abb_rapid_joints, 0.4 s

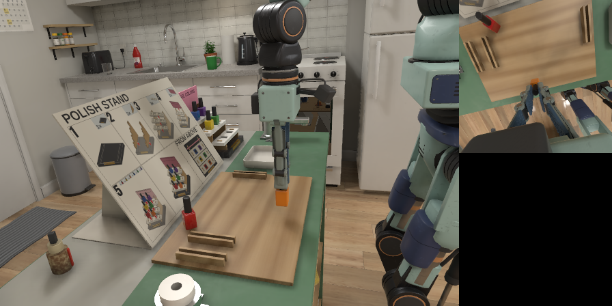R joints -40 41 6 108 -7 30 51, 366 333 101, 1 1 -100, 0 -100 -1, 14. Torso joints 442. Base. Camera 271 905 376, 31 -88 -35, -95 -30 -8
MoveAbsJ [-40.2,41.5,5.7,108.1,-7.5,30.3,51.1], vmax, fine, tool0;
g_MoveTo 13.8;
Set_torso [442.4];
Set_base [0.0,0.0,0.0];

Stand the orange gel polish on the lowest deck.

MoveAbsJ [-27.2,36.7,6.7,112.5,-7.7,31.0,39.3], vmax, fine, tool0;
g_MoveTo 8.0;
